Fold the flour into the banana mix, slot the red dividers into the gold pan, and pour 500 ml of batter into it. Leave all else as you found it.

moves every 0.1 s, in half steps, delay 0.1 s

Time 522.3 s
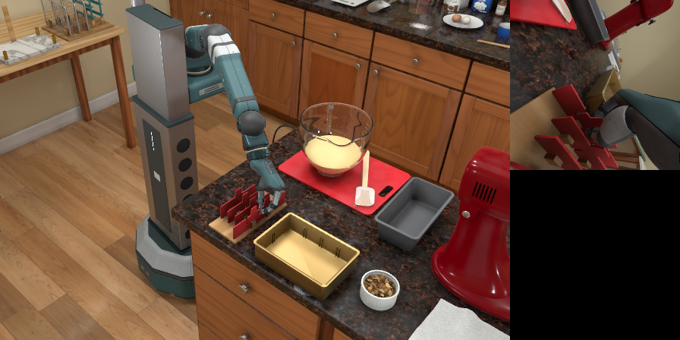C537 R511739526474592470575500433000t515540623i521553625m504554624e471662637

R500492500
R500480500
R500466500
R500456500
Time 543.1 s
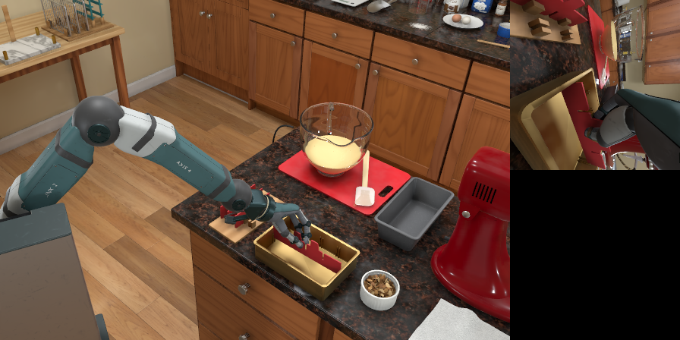C537 R534734488550579464560498580000t515540624i521553625m504552624e429632465

R499520502
R499516502
R499512502
R500506500501500503500
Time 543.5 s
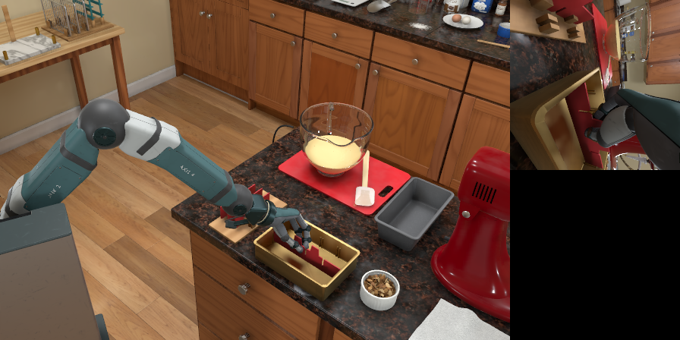C537 R535738488550579464560498580000t515540624i521553625m504553624e432634465

hold
R500500500500500500500
hold
hold
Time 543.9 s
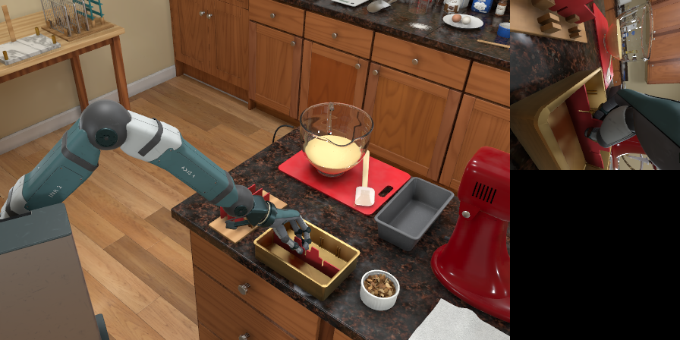C537 R535739488549579464560499580000t515540624i521553625m504553624e432635465

Rt500509497i500494498m500497498
Rt500503499i500498499m500499499
Rt500499500i500501500m500501500
Rt500497500i500503500m500503500
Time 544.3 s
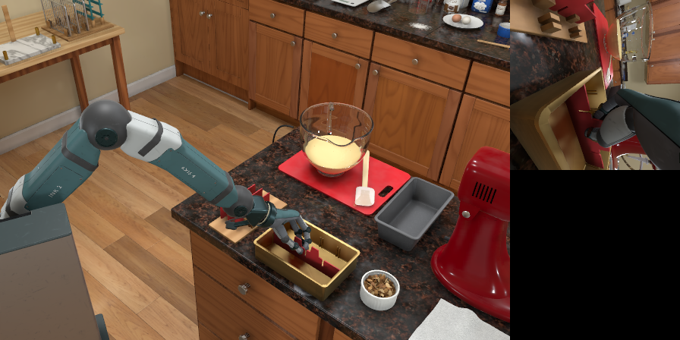C537 R535739488549579464560499580000t515540624i521554625m504553624e432635465

Rt500495500i500505500m500505500
Rm500504500
Rm500504500
Rt500498500i500502500m500503500
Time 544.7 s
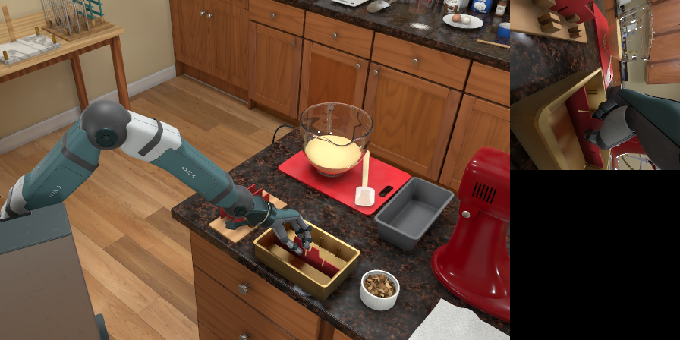C537 R535739488549579464560499580008t515535624i521558625m504557624e432635466

Ri500502501m500503501
Rt500498501
hold
hold
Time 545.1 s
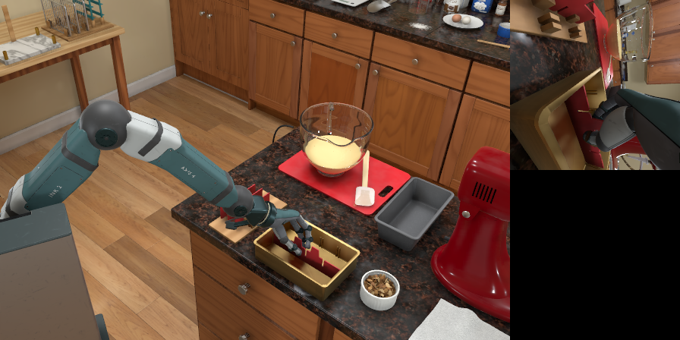C537 R535739488549579464560499580013t515533624i521561626m504561625e432635465

hold
hold
hold
R500486500
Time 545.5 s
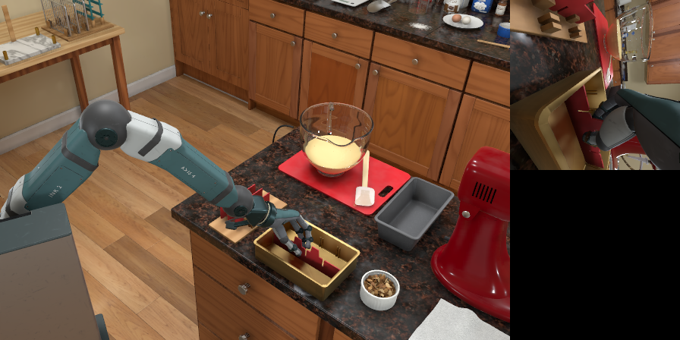C537 R535739488549579464560499580014t515532625i521561626m504561625e432635466

R500470500
R498452499
R498442499
R500434500502502501500
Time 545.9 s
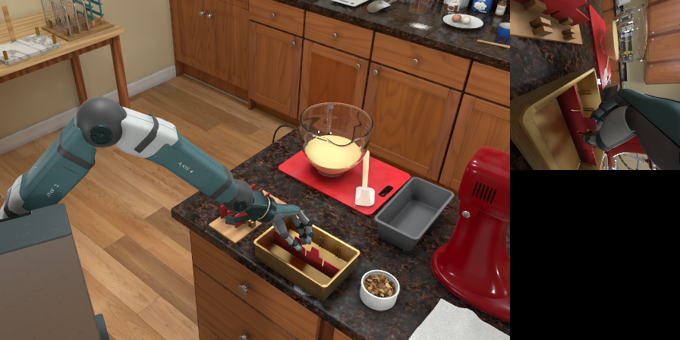C537 R534732488549579464560499580014t515532625i521561626m504561625e427631464

R500434500503504502500
R495452497511512504500
R491474495521520507500
R488492493526524510500
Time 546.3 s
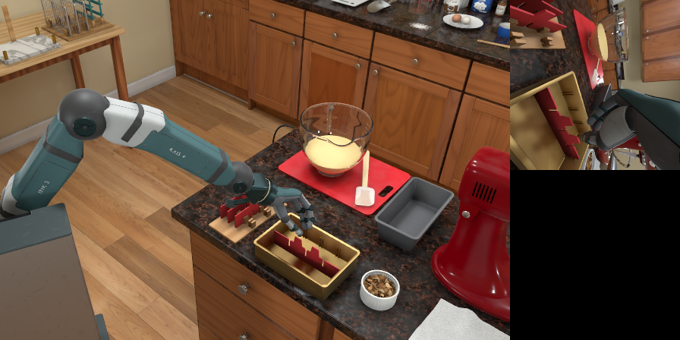C537 R533721488546583467565495576014t515532625i521561626m504561625e422627463

R488496493527526508500
R486498492529526509500
R486498492529528509500
R486498492529528509500
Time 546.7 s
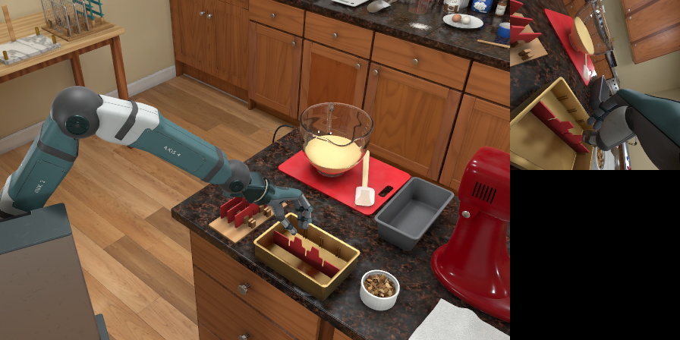C537 R531720487536590475577487563014t515532625i521561626m504561625e421626462

R488498493529528509500
R486500492529528509500
R486500492527528508500
R486498492527528508500
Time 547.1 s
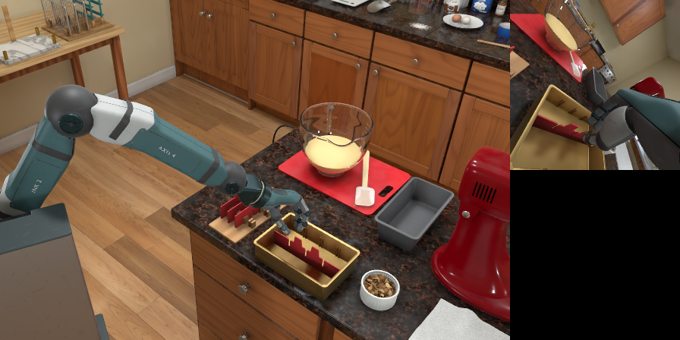C537 R527720486526596489589481542014t515532625i521561626m504561625e419624460

R486498492527528508500
R484500491527528508500
R484500491527528508500
R484500491527528508500
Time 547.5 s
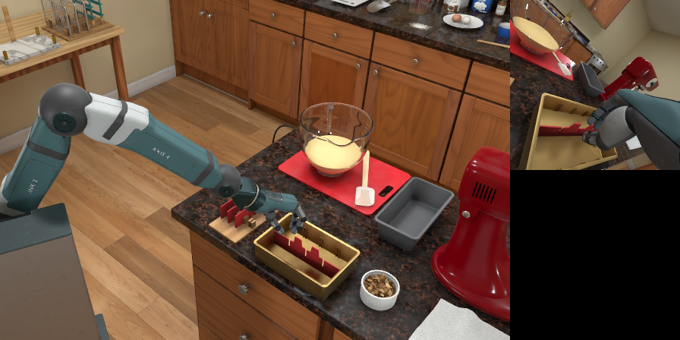C537 R524720485520598505596480519014t515532625i521561626m504561625e417623459

R486500492527528508500
R484502491527528508500
R484500491527528508500
R484500491528530507500
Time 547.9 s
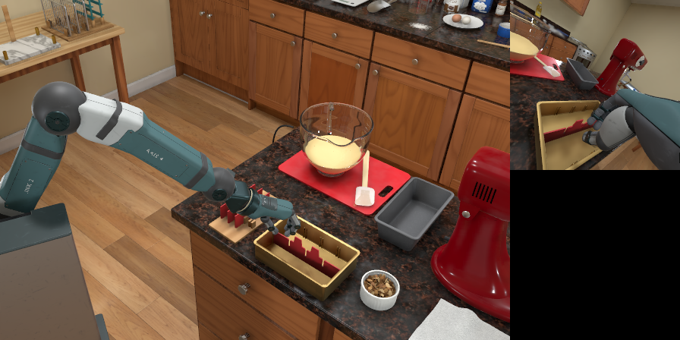C537 R521720484517596521599484495014t515532625i521561626m504561625e414621458

R484500491528530507500
R484502491527528508500
R483502493527528508500
R485502494522522506500
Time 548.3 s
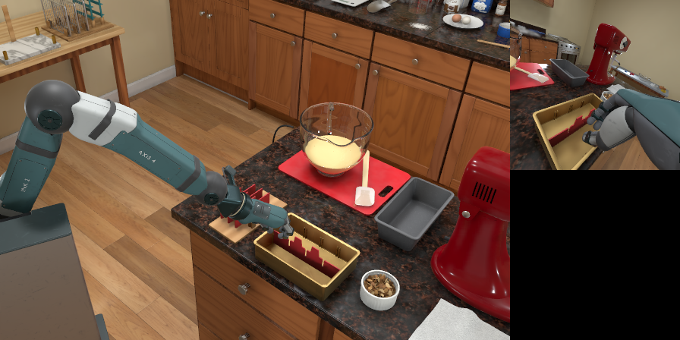C537 R517720483518591537596493471014t515532625i521561626m504561625e412620457

R491500495516516504500
R495500497
hold
R500500500500500500500
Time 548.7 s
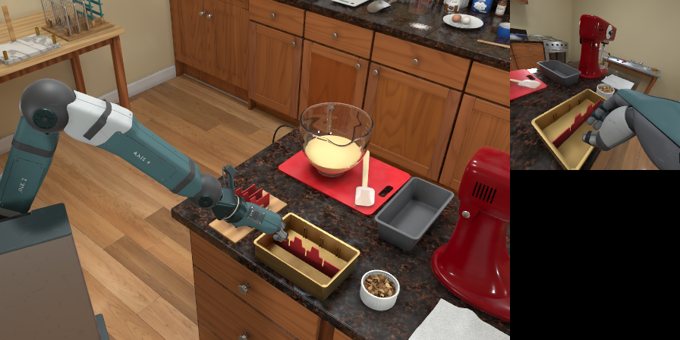C537 R515720483520587546591500459014t515532625i521561626m504561625e410619457

hold
hold
B506500497
B515500492
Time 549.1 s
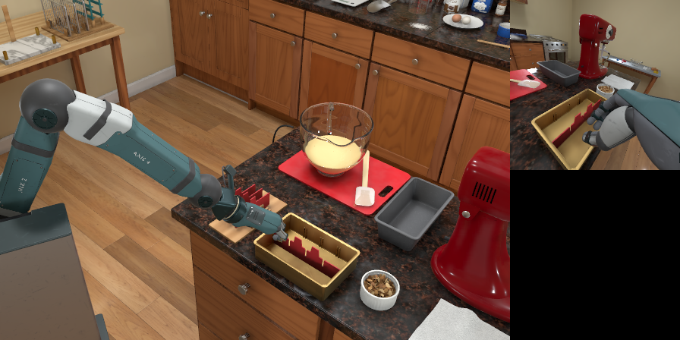C537 R515720483520586546591500459014t515532625i521561626m504561625e410619457

B527500484
B537499476
R500500500 B547498470
B555498467
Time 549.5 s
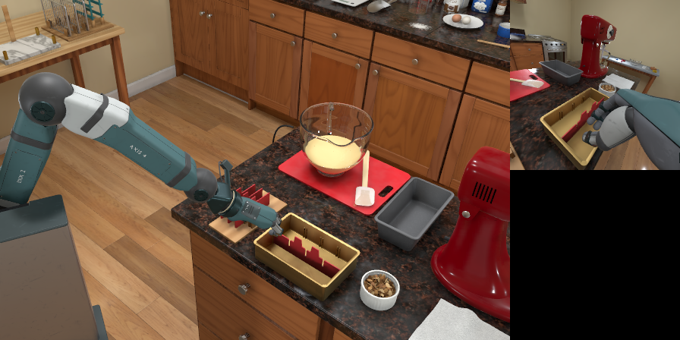C537 R512720488522586545590500457014t515532625i521561626m504561625e407619465

B561498466
B566497463
B568497461
B569497462
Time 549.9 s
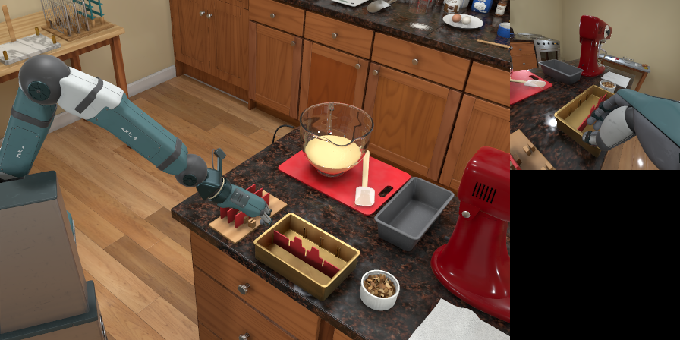C537 R507720498526587543585500448014t515532625i521561626m504561625e399619485

B568497464
B565497466
B560497469
B553498473
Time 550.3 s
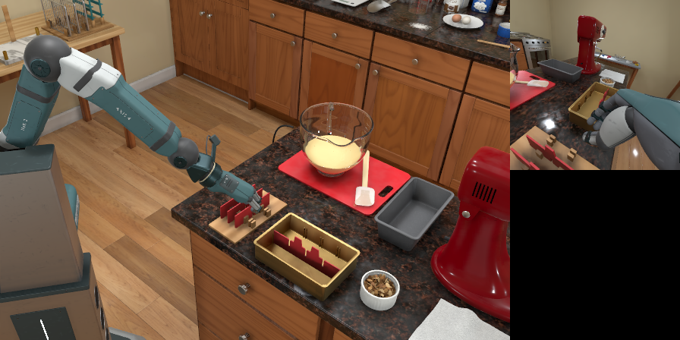C537 R501720510531587540579500439014t515532625i521561626m504561625e393619509

B544498479
B534498484
B523499489
B512499497
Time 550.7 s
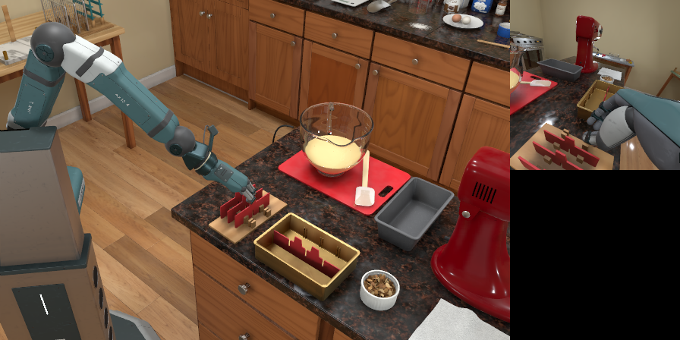C537 R498720519533587537575500433014t515532625i521561626m504561625e391619525

hold
hold
R500500500
hold
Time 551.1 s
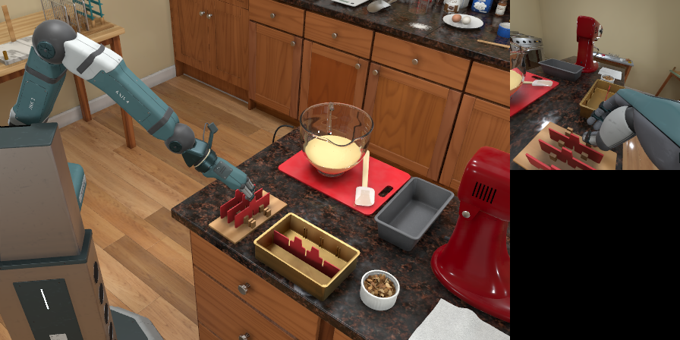C537 R498720521534587537574500433014t515532625i521561626m504561625e390619528

hold
hold
R500514500
R499528502
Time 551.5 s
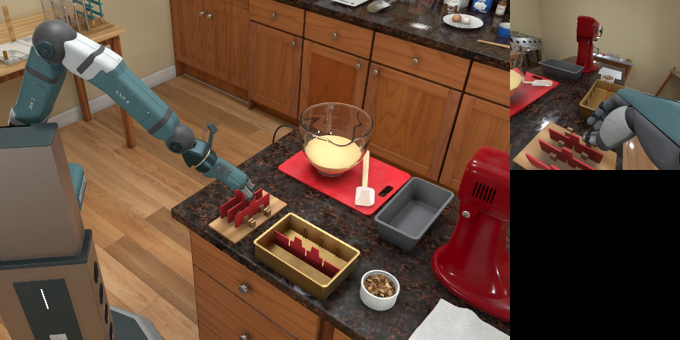C537 R498720521534587537574500433014t515532625i521561626m504561625e390619528

R499542502
R499548502
R499546502
R499538502
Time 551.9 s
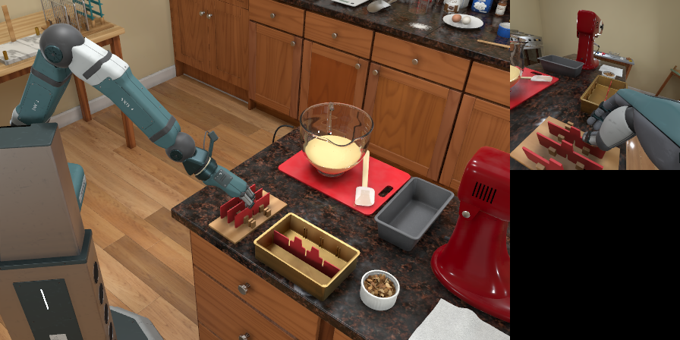C537 R498729521533587537574500433014t515532625i521561626m504561625e397623528

R499534502
R498532499
R500530500
R500524500
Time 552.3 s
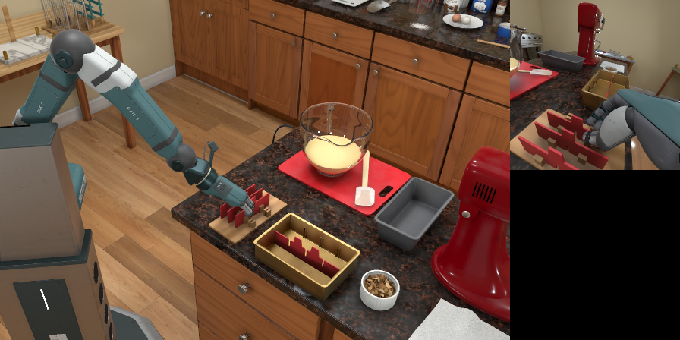C537 R498735522533586537574500433014t515532625i521561626m504561625e400625527

R500514500
hold
hold
Rt499506500i500494500m500495500
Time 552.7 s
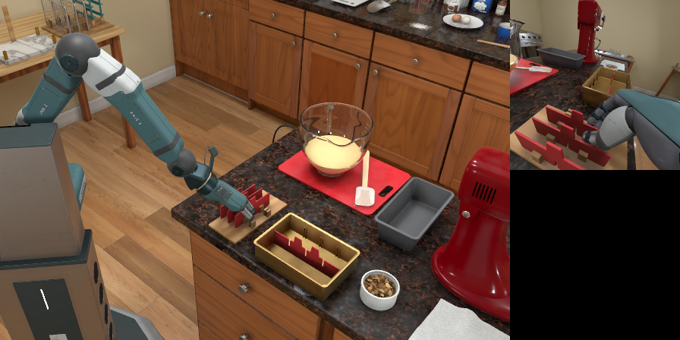C537 R498738522534586537574500433013t516533625i521561626m504561625e402626527

hold
Ri500493500m500495500
Rt500505500i500493499
Rt500501499i500497499m500499499
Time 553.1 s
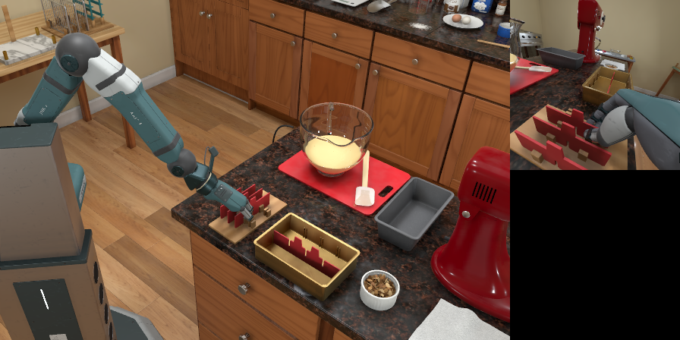C537 R498739522533586537574500433003t515538625i521555626m504557626e402626527

Rt501506498i500496498m500498499
Rt501509497i499495498m500497499
Rt501510497i499494498m500497499
Rt501510497
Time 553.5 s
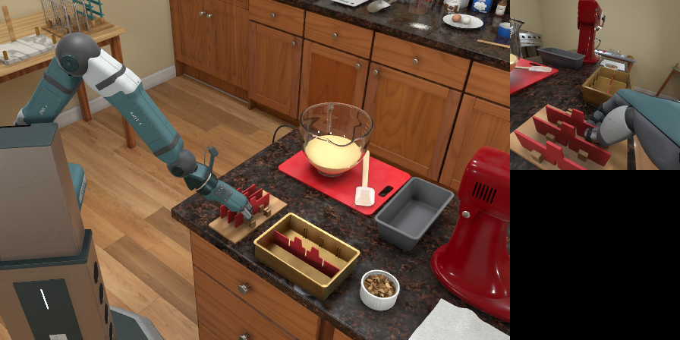C537 R498739522534586537574500433001t515539624i521553626m504556625e402626527

R500498500t501511496i500492497m500496498
R500488500
R500476500
R499462502t501512496i499492497
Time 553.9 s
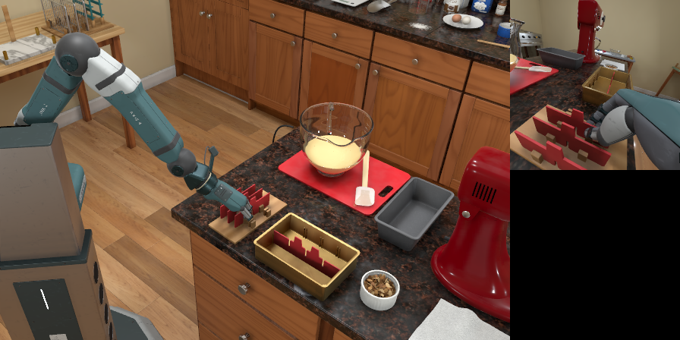C537 R498738521533587537574500433000t515540624i522553626m504556625e402626527

R499452502t501513495i499491496m500495498
R500438500t501515495m500494498
R502426501t502516494i498490496m501493497
R508434502i498490496m501496498
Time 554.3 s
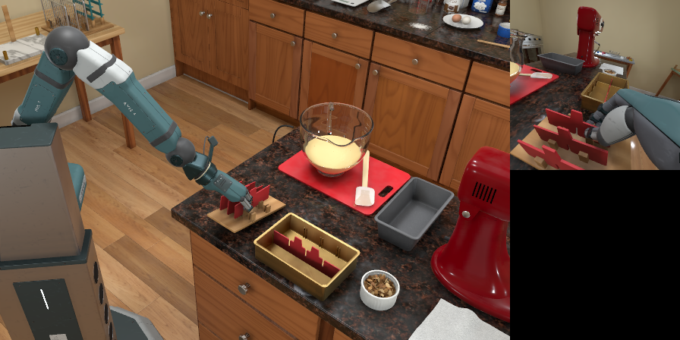C537 R498726521534586537574500433000t515540624i522552625m504555625e393621528

R521452503500498500500
R553474504499496497500t501510497i500492497m500498499
R583490508497496496500
R605500509498494495500t502511496m500497499
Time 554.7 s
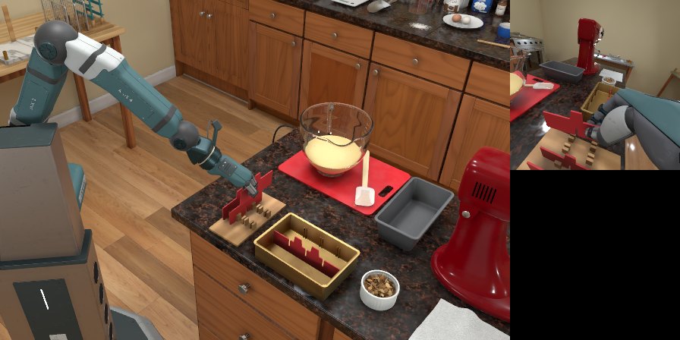C537 R503718522534586537575499434000t515540624i521553625m505555625e392620528

R616502510498494492500t502513495i499491496m500496498
R614500509498494492500t502514495i498490496
R604500508498496492500t502515495m500495498
R578500505
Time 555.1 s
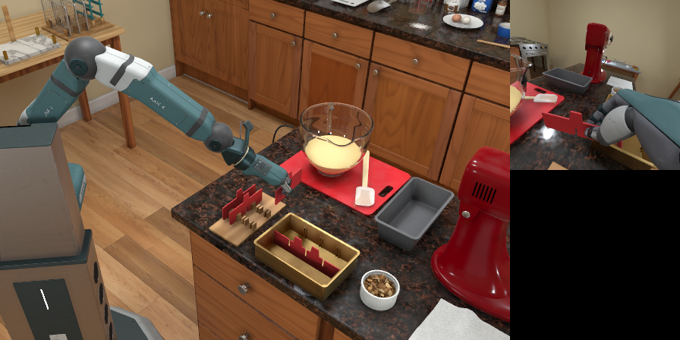C537 R526717523535586537578495437000t515541624i521553625m504555625e408630528

R549500502500498496500
R522498501
Rt502512495i500490496m500496498
Rt502509496i500492496m500497498
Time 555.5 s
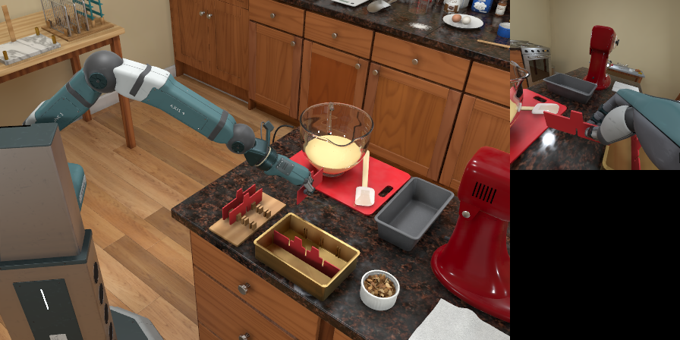C537 R538718524537585537578493438000t515541624i520553626m504555625e416637528

Ri500492497
R499500497 B499500501
B492500499
R501500498500500500500 B479500496
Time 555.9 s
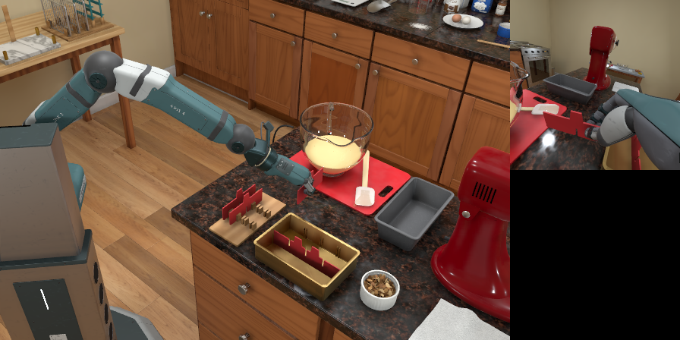C537 R538718524537585537578493438000t515540624i521553625m504555625e416637527

B464501488
B452502479
B444502478
B441503480
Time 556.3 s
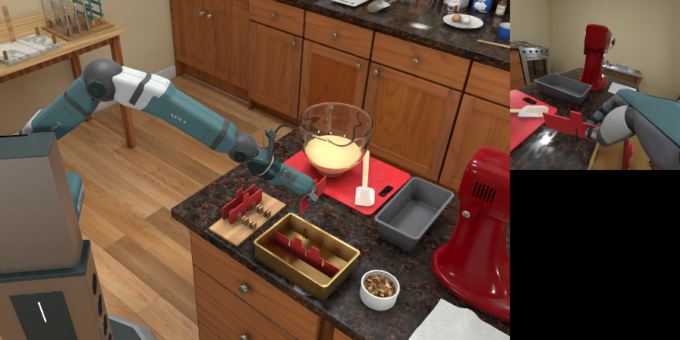C537 R540718511537585537578493438000t515540624i521553625m504555625e418637514

B444503481
B451503484
B462503489
B477503493
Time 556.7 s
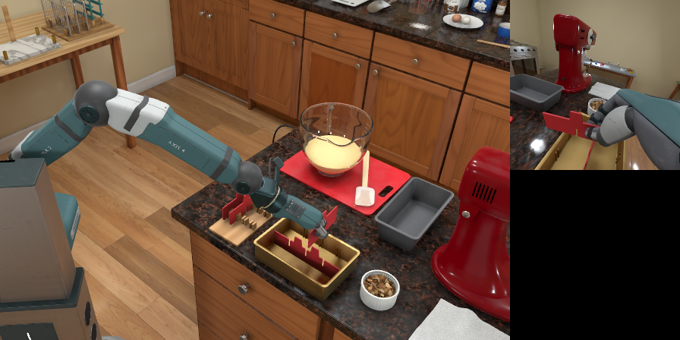C537 R543718481538585536576493435000t515540624i521553625m504555624e421637489

hold
hold
hold
hold
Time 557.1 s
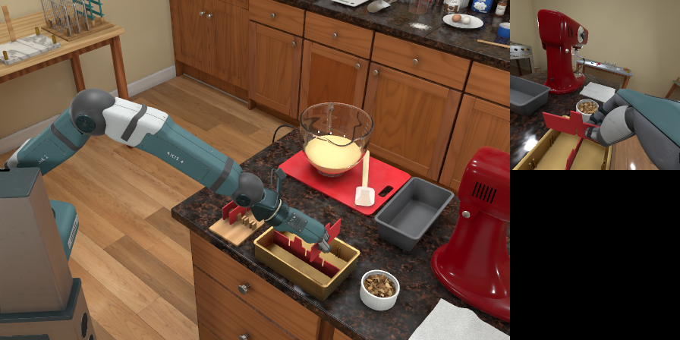C537 R544718473539585535575493434000t515540624i521553625m504555624e421637482

hold
hold
hold
hold
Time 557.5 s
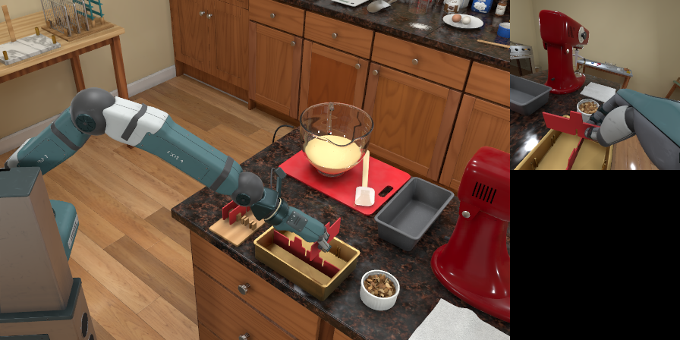C537 R544718473539585535575493435000t515540624i521553625m504555624e421637483

R499502497502502501500 B500500500
R497506496506506501500
R497512494511510501500
R498514492512510502500
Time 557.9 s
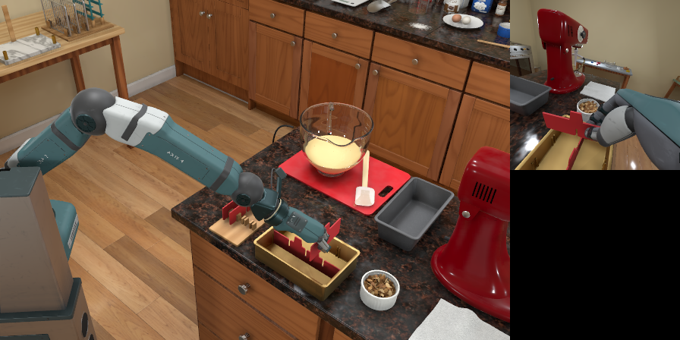C537 R543718473539584537573495432000t515540624i521553625m504555624e422638482

R498516492510510503500
R498518495508508502500
R499524497
R499526497
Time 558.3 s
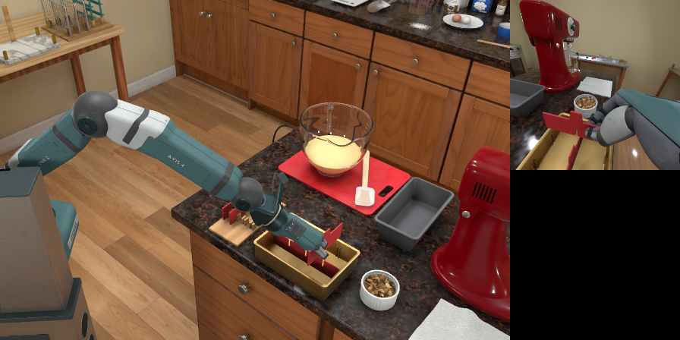C537 R543721471541582540569501428000t515540624i521553625m504555624e423639482

R498526499
R500520500
hold
R500504500
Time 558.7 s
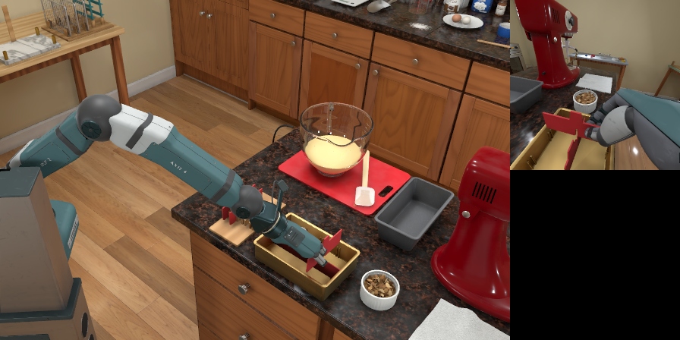C537 R543727471541582540569501428000t515540624i521553625m504555624e424641481

hold
hold
R500500500499500497500
R497502501500500496500
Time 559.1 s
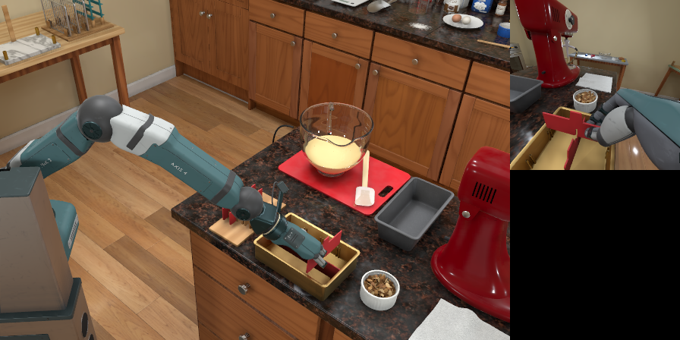C537 R543727471541582540569501428000t515540624i521553625m504555624e424641481

R497506501500500496500
R498510499499500497500
R500512500
R500510500
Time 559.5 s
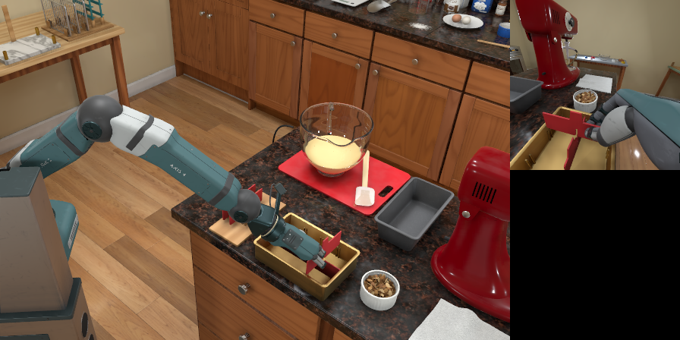C537 R543728471543581539569499427000t515540624i521553625m504555624e425641481

hold
hold
R500500500
hold
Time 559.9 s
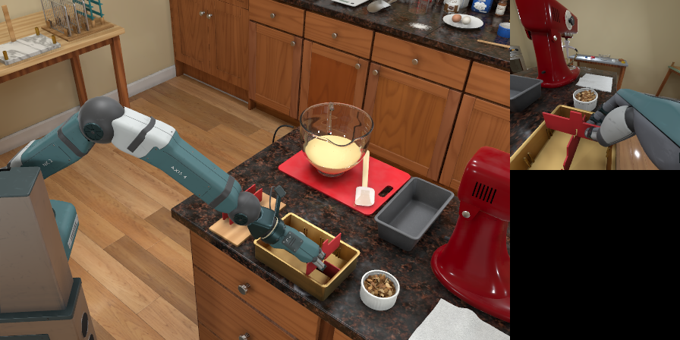C537 R543730471543581539569499428000t515540624i521553625m504555624e425641481

hold
R498502499501502498500
R498506499
R498510499
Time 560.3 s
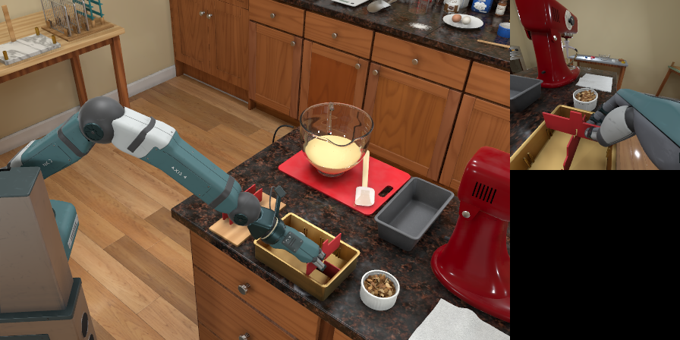C537 R543730471543581539569499427000t515540624i521553625m504555624e425642481

R500512500
R500510500
R500508500
hold
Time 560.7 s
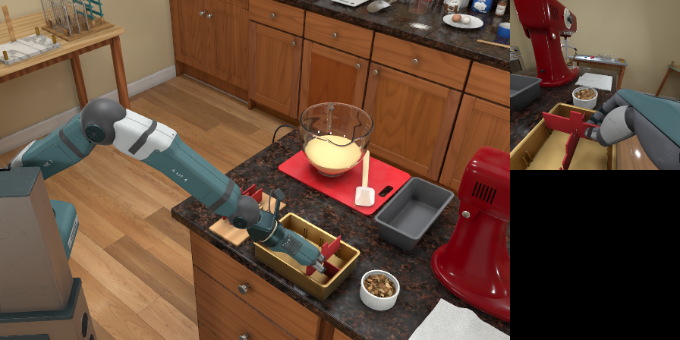C537 R543732471544581539568498427000t515540624i521553625m504555624e426642481

hold
hold
R499506502
R499512502
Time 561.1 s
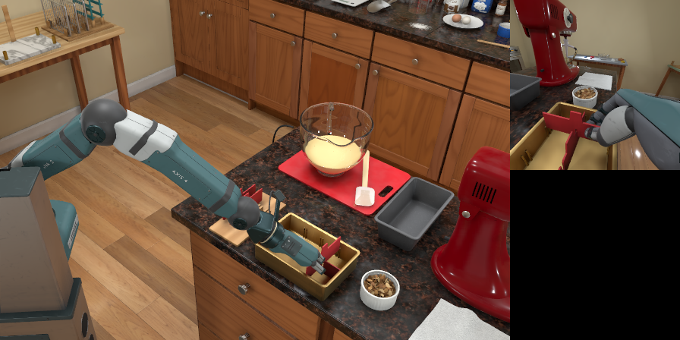C537 R543733471544581539568498427000t515540624i521553625m504555624e426643481

R500518500
R500520500
R498520499
R500520500
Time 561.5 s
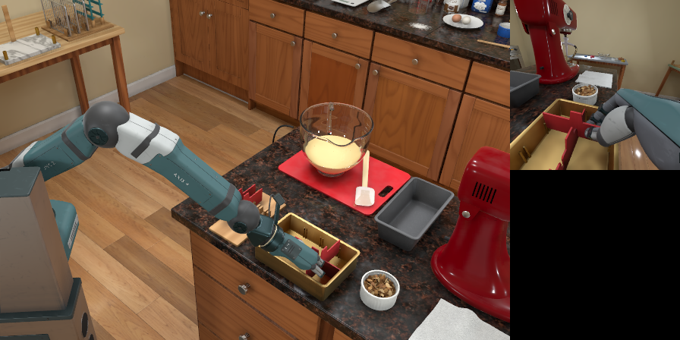C537 R543736471544581539568499427000t515540624i521553625m504555624e427644481

R500518500
R500516500t503510497
hold
hold
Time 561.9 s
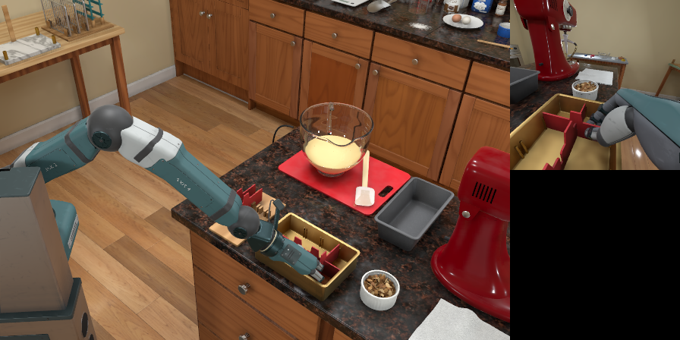C537 R543740471544581539568499427000t515540624i521553625m504555624e429646480

Rm500497499
hold
Rt502508498i500494498
Rt501503499i500498499m500499499
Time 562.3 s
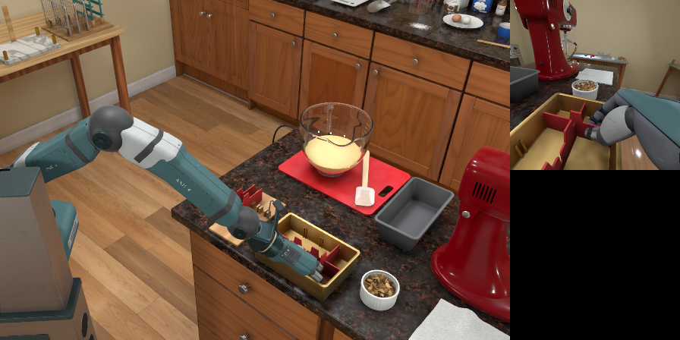C537 R543740471544581539568498427000t515540624i521553625m504555625e429646480

Rt500499500i500501500m500501500
Rt500497500i500503500m500503500
Rt500495500i500505500m500505500
Rt500493500i500508500m500507500
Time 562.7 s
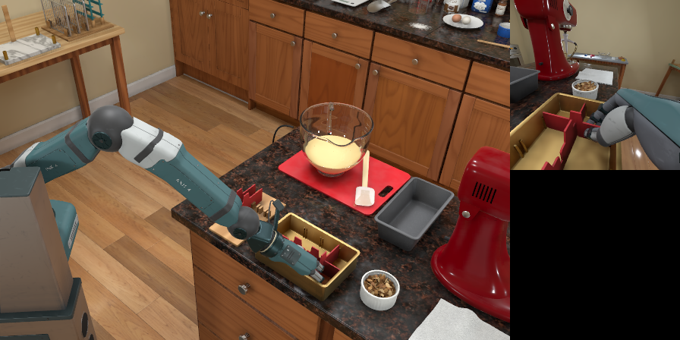C537 R543740471544581539568498427003t515538624i521555626m504557625e429646480

Rt500495500i500506500m500508501
Rm500507501
hold
hold
